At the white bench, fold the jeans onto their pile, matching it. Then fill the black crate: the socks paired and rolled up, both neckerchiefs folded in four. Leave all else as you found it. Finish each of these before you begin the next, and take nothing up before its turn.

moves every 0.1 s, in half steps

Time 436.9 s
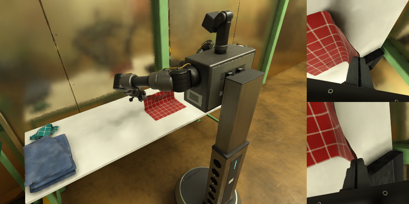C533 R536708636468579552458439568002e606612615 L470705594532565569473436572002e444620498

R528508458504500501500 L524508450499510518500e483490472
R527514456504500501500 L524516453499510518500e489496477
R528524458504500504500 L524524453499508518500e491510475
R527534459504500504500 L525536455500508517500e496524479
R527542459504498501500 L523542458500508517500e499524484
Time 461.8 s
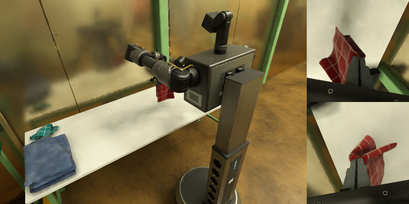C533 R529676608472588538547547425002e602677572 L499675589487587547453453575002e465585525

hold
L499500499500500500500
hold
hold
hold
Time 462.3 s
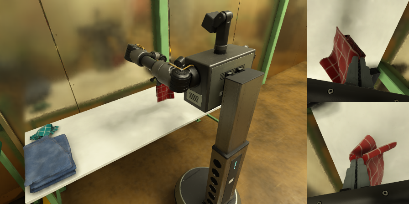C533 R529676607472588538546547425002e602677572 L499675590488587547453453575002e465585525

hold
hold
hold
hold
hold
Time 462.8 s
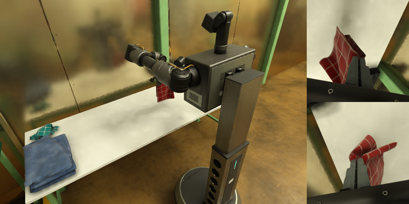C533 R529676608472588538546547425002e602677572 L499675590488587547453453575002e465585525

hold
hold
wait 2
R486516525503500500500 L480518523501498501500
R469534551504500501500 L466536548503498503500
R460546565504500501500 L456548561504498504500
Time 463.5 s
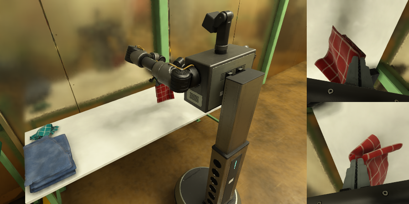C533 R526679612472588539546548426002e601677572 L497678594487587548453452574002e465588525

R460546565506500503500 L456548561504500504500e510540516
R466546559507500504500 L460548557504500504500
R469546554 L466546551504498504500
R472548548506500503500 L469546545506498503500
R473548547506500503500 L468548544506500503500
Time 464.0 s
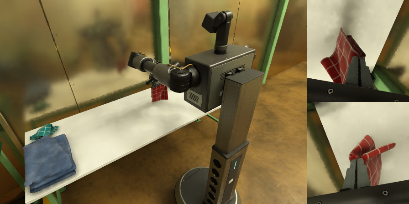C533 R517691626470585542545552427002e596675570 L488690608485585551455448573002e468599529

R475550545506500503500 L469552542506500503500
R475550542506498503500 L472552540504498504500
R477552540 L475552534504498504500
R483550531503500503500 L479548527e523538511
R500532503 L496534501e510520504
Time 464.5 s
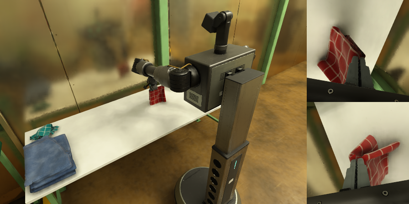C533 R511703636468583545544555429002e592673570 L481703618483582554456445571002e473611532

R517514475500500500500 L513514473
R530504459 L524504456
R530502456499500499500 L527500453499498499500
R531506458 L527504453
R530508459497500497500 L524508456496498499500
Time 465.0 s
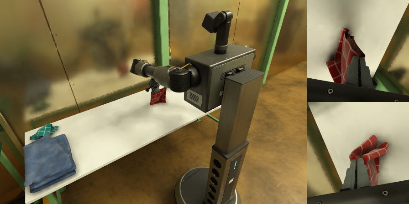C533 R516705627468583545544555429002e599679566 L487705609483583554456445571002e469611530

R528508460 L524508456e492494494
R528508458497500497500 L525508455496500499500e492494494
R530508456497500497500 L525508455496500499500e492496494
R531510458496500496500 L525510455494498497500e496502496
R528518458494500494500 L525518455494498497500e497506497
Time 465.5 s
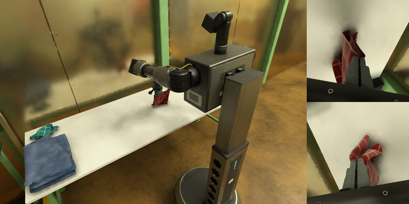C533 R523707617469585543544553427002e608684564 L494707599485584551455448572002e467610528

R530524459494500494500 L525524455494498497500
R528528458496498496500 L527528453494498497500
R530530456494498497500 L527528453494500497500
R530532456494500497500 L527532453494500497500
R530532459496500496500 L525532455494500497500
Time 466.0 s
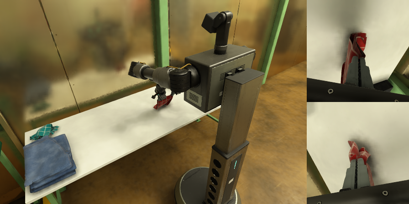C533 R530714606471588539546548425002e615688560 L500713588487587548454452575002e466615527

R528532460494500494500 L524534456494498497500
R527532462493500496500 L524532459494498497500e508518503
R527534462493500496500 L524534459492498497500
R527536462494500494500 L524536459492500497500
R527538462494500494500 L524536459494500497500
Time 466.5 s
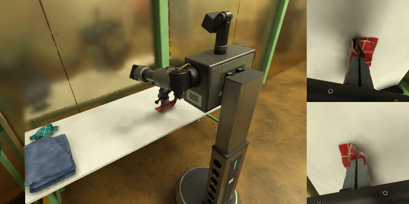C533 R536722596474590534548543423002e622691555 L507722578490590543452458577002e468620527

R525536463494500494500 L523536460494500497500
R524536465493500496500 L521536462493498496500
R524534467494500497500 L521534462493498496500
R524532467496498496500 L521532465494500497500
R523530469496498496500 L520530466496500499500
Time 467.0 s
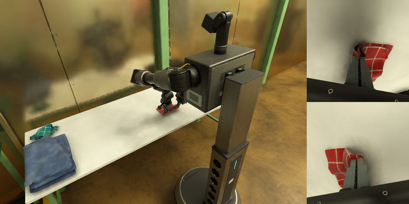C533 R542730587477593530549538421002e628693550 L512730568493592539451463579002e469628525

R521528470496500496500 L518528467496500499500
R518524473497500497500 L516524470494498497500e499534484
R514516483497500497500 L508516480e496528484
R507508493
L500502497
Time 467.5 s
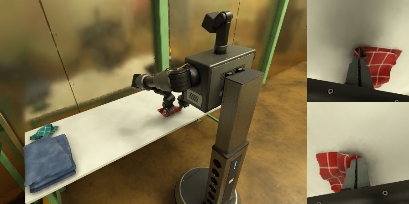C533 R545735581478594527549535420002e631694548 L516735563494593536450466579002e469634523

hold
hold
R499478507504500501500 L496478504503500503500
R494454511506500503500 L492454508507500504500
R490440518507500504500 L487440516508500506500
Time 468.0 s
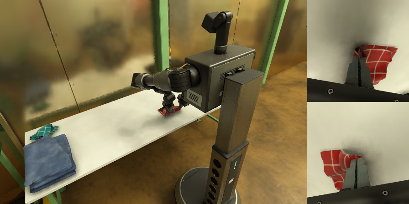C533 R545731582477593529549537421002e631693551 L515730564493592539451463579002e468631523

R489442520507500504500e492484545 L486442517506500506500
R487440524508500503500 L484440521506500506500
R487440527508498503500 L484440524506498506500e500454514
R484440530508498503500 L482440527508498506500e499452513
R483440534508500506500 L480440531508500506500
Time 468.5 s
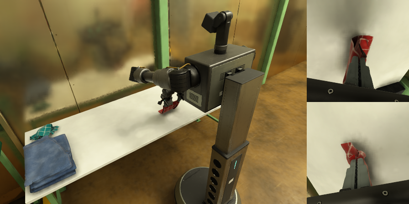C533 R541716588474590535548544424002e628689561 L512715570489589544452456576002e466620526

R480438540508500506500 L479440535508500506500
R479438544508500506500 L476440541507500507500
R479436547508500503500 L476440544507500507500
R479436547508500503500 L476438544506500506500
R480434545507500504500 L479436541507498504500e497448506
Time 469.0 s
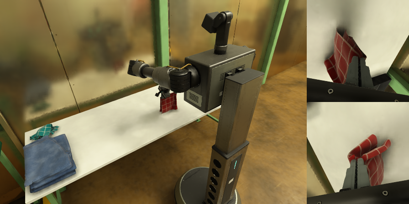C533 R536700598470586541545551427002e622685569 L506700580485585550455449573002e465609527

R483434540507500504500 L480436537506498503500e499446504
R487432535 L484434533504500504500
R489432534504500501500 L486432531503500503500
R489430534504500501500 L487430530503500503500
R490434530504500501500 L487436527503500503500
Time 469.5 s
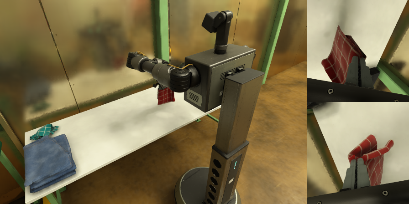C533 R532683607468583544544555429002e614680574 L502683589483583554456445571002e465596527

R494456520 L493458516
R500482508 L497484506
hold
hold
hold
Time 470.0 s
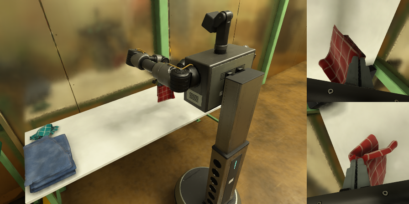C533 R531678609467583545544556429002e611678576 L502677591483582555456444570002e465593526

hold
hold
hold
hold
hold
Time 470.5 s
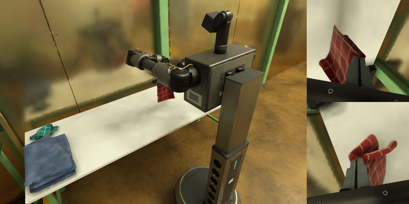C533 R531678609467583545544556429002e611678576 L502677591483582555456444570002e465593526

B500500499
B500500494
B500500487
B500500478
R504500504 B500500470
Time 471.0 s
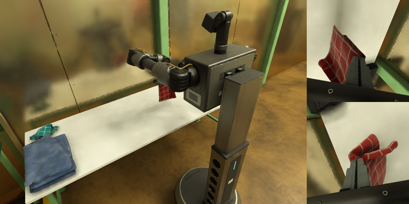C533 R536678611469583546541556428002e614678575 L506677594485582555459444572002e467593531

B500500462
L501502501 B500500456
R504500501 B500500449
R504500501 L501500499 B500500443
L503500500 B500500438
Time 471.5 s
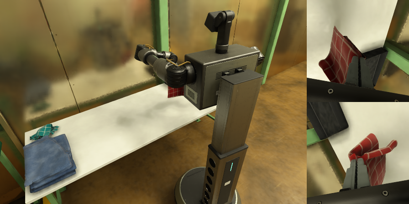C533 R561678619477583551528556422002e631678569 L528677607495582557472444578002e479593552

B500500432
R504500501 B500500427
B500500424
B500500422
B500500419
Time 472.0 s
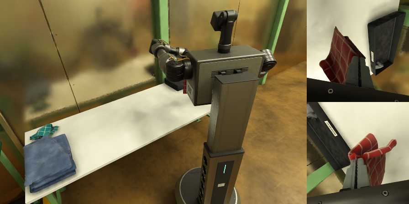C533 R602678622492583555505556417002e656678555 L567677620510582556494444583002e504593580

B500500417
B500500418
B500500418
B500500419
R501500499 B500500420
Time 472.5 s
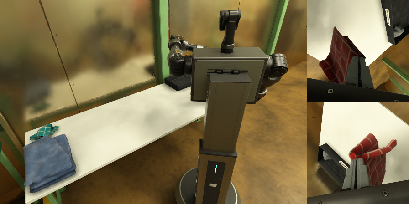C533 R646678611510583555480556420002e677678531 L613677620527582550520444580002e541593601

B500500422
B500500426
B500500430
B500500435
B500500439
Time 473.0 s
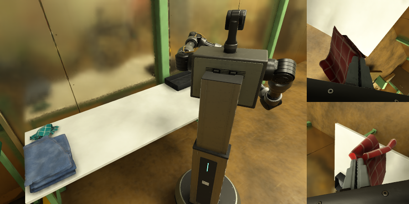C533 R681678591524583550458556428002e689678505 L651677609540582541541444572002e577593610

R500500500 B500500446
B500500453
B500500459
R499500501 B500500467
L496502501 B500500474
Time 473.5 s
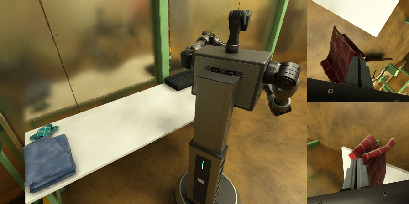C533 R699678575532583546447556436002e692678488 L672677597546582534552444564002e600593611

B500500482
R499500501 L496500501 B500500491
B501500497
L497500503 B507500500
B516500501
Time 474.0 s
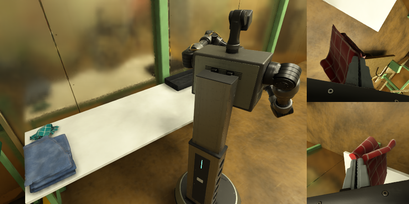C533 R703677571534583544445556438002e694678486 L677677594548582532555444562002e606593612

B525500501
B534500501
B542500501
B549500501
B555500501
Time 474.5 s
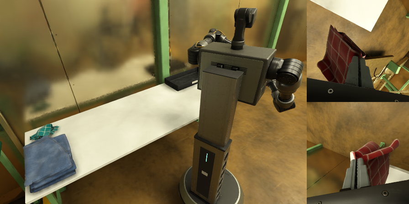C533 R716678586534583544445556438002e706678501 L690677609547582532555444562002e618593626

B559500501
B564500501
B567500501
B568500501
B569500501
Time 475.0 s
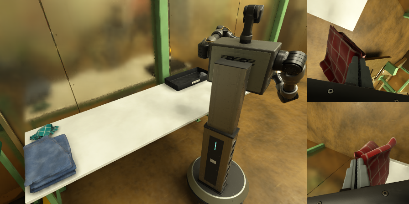C533 R739678613534583544445556438002e729678527 L713677636547582532555444562002e640593653

B569500500
B567500500
B563500501
B558500501
B554500501
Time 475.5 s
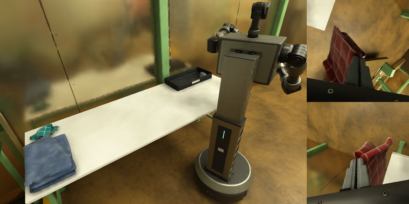C533 R762678640534583544445556438002e752678554 L736677664547582532555444562002e663593680

B547500501
B540500500
B532500500
B524500500
B514500500
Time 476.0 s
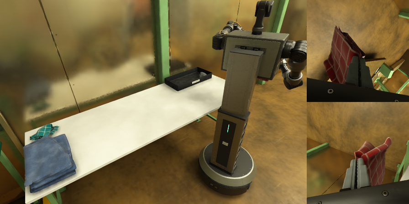C533 R775678656534583544445556438002e765678570 L749678679547582532555444563002e676593695

B506500500
B502500504
B502500511
B504500520
R501502504 B507500528
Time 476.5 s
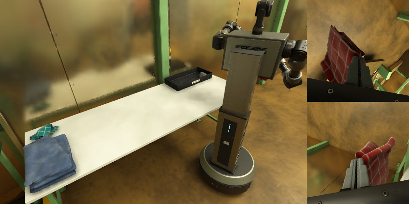C533 R773677660532583546447556436002e766678575 L746677683546582534552444564002e673593697

B509500537
L497502503 B510500544
R497498500 B512500551
B514501557
B515501563
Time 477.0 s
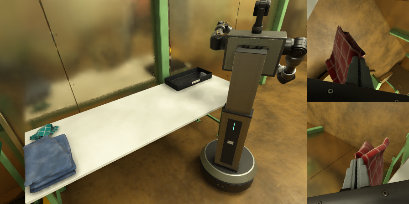C533 R757677683524583551459556428002e766678597 L727677700540582541541444572002e653593702

L499502504 B516501568
R500500503 L497502503500498500500 B517501571
B519501576
B520501579
B520501582
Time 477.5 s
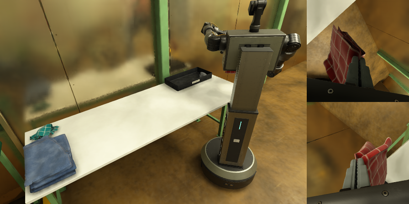C533 R726678712509583555480556419002e757678632 L692677720526582551519444581002e620593701

B520502584
R499500499 B520502585
B520502583
B520502581
R501498499 B519502578
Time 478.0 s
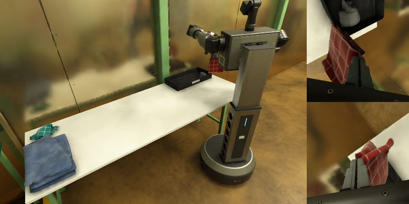C533 R681678733492583555506556417002e736678667 L646677730509582556493444583002e584593690

B518502575
B517501571
B516501567
B515501563
B514501558
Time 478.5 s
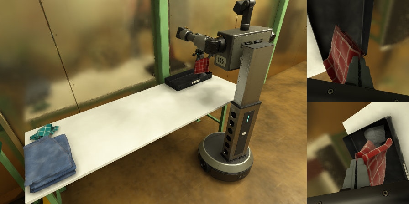C533 R640678739478583551528556422002e711678689 L607677727494582557471444578002e558593672

B513501550
R503498500 B511501542
L503498500 B509501536
R506498500 B506501528
L503498500 B504501520
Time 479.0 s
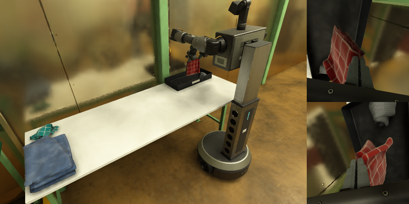C533 R616678738470583547540556427002e693678700 L585677721485582555460444572002e546593659

B503501512
R504500501 L503500500
hold
R503500500
hold
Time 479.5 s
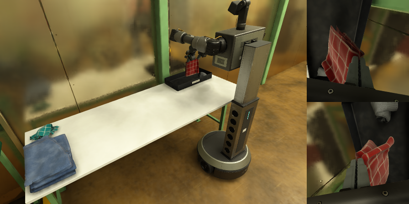C533 R613678737469583546541556428002e691678701 L583677720484582555458444571002e544593657

hold
R500500500
hold
hold
hold
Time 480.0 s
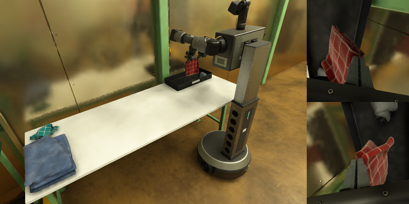C533 R613678737469583546541556428002e691678701 L583677720484582555458444571002e544593657

B500500500
hold
L500500500
hold
hold
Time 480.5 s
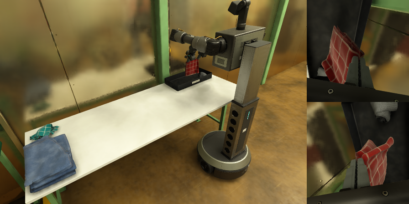C533 R613678737469583546541556428002e691678701 L583677720484582555458444571002e545593657

hold
hold
hold
hold
hold
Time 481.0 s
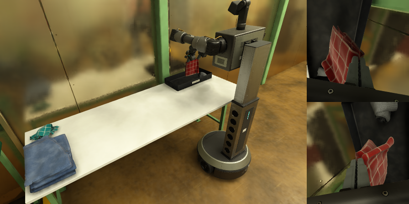C533 R613678737469583547541556428002e691678701 L583677720484582555458444571002e545593657

hold
hold
hold
R493508521501498501500 L493508518501500501500
R485514541504498501500 L486516537503498503500
R482520550506498503500 L483520545506498503500
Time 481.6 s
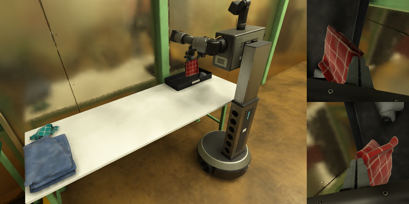C533 R612679742468582547541557429002e690678699 L581679725483581556458443570002e545595658

R480520551506498503500 L480522545506498503500
R480522548506496503500 L480522542506498503500
R479520544506496503500 L480522540506496503500
R479520541507498504500 L479522538506498503500
R477522542507500504500 L477522540506498506500e511520508
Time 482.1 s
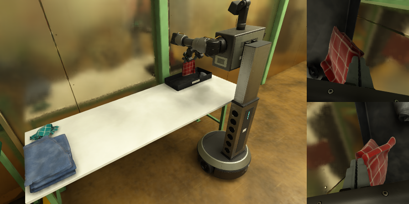C533 R606685754465579550541561433002e686679696 L576685735480578559458439567002e547601659

R476522541507500504500 L476524538506498506500e510518510
R477524540507500504500 L476524538507500504500e508518506
R477524537510498504500 L476524535507500504500
R476522535510500504500 L476524535507500504500
R476518535507500504500 L476524535507500504500
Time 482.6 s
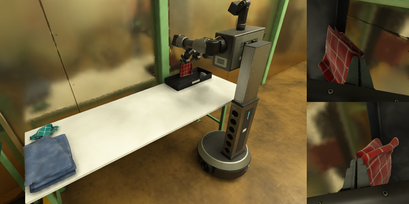C533 R600691763462574555539567437002e682679695 L571691745477574563460434563002e549606661

R477520537504500504500 L476522535507500504500
R479520535506500503500 L479520533506500503500
R480520531507500504500e484488499 L480520531506500503500
R486520523e489492494 L486522523
R493522513503500503500 L493524513503500503500
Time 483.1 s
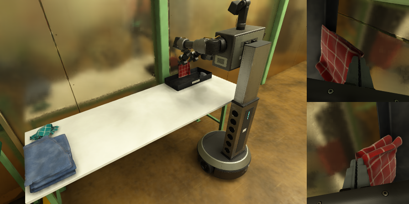C533 R596697771460571557538570439002e678676694 L566697753475571566462430561002e552612662

R497524506 L496526504
R499524504 L497524503
R499516501 L499516501
L500506500
hold
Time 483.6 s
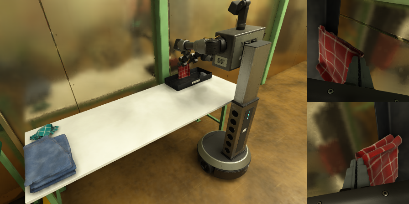C533 R595701772460571558537570440002e678677694 L565701753475570566463430560002e553616663

hold
hold
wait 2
L497502500
hold
hold
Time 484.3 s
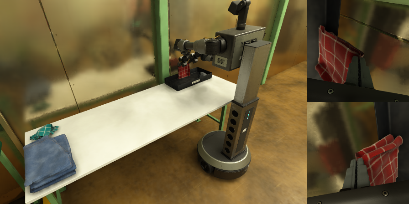C533 R595701772460571558537570440002e678677694 L565701753475570566463430560002e553616662

R500500503
hold
hold
R501498499
hold
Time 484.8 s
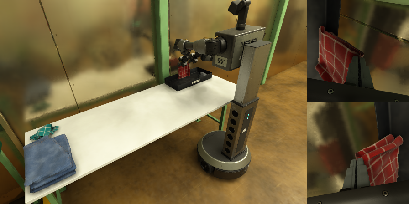C533 R595701772460571558537570440002e677677694 L565701753475570566463430560002e553616662

hold
hold
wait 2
R510500487 L508500486
R518502473499500499500 L517502472499500499500
R523504463497500497500 L523502463497500497500e489492494
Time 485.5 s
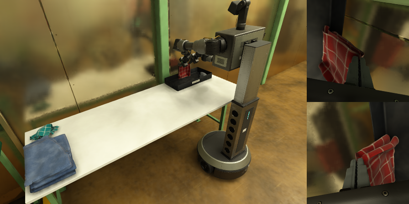C533 R597701768460572557538570439002e679678692 L568701750475571566462430561002e552616662

R523504463496500496500 L521504462494500497500e494492497
R524506465496500496500 L521506465
R523508466494500497500 L523508466494500497500
R524514465493500496500 L523512463493498496500
R523516463492500494500 L523516460492498494500
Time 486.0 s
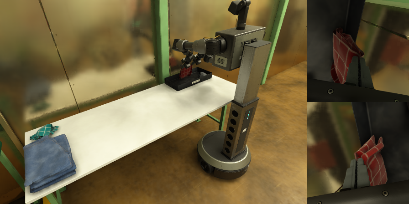C533 R603703759462576554540565436002e685682689 L573703740477575562460435564002e550615660

R524520462492500494500 L523520460492500494500
R524524462492500494500 L524524462490500493500e497508497
R525528463490500493500 L524528462489500494500e504508501
R525530463490500493500 L523530463489500494500
R524530465490500493500 L523532463489500494500
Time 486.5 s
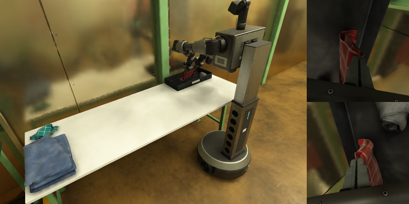C533 R608709750466581548543559431002e690686685 L579709732481581556457442569002e550618660

R523534463490500493500 L521534465492500494500
R523536466490500493500 L521536465492500494500
R523538466490500493500 L521540465490500493500
R521538470490500493500 L521538467489500494500
R520540469490500493500 L520540469489500494500
